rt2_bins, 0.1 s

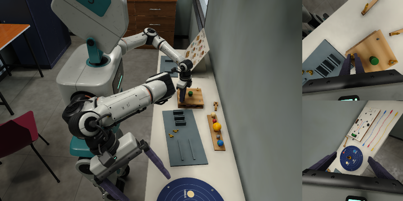R 311 -465 403, 55 -15 -82, -78 -42 -45, 128. L 466 318 60, 0 0 -100, 44 90 0, 15. Base. Camera 351 -745 986, -6 74 -67, 100 8 -1

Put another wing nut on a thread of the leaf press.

0 128 128 128 128 128 128 0 128 128 128 128 128 128 170 128 128 128
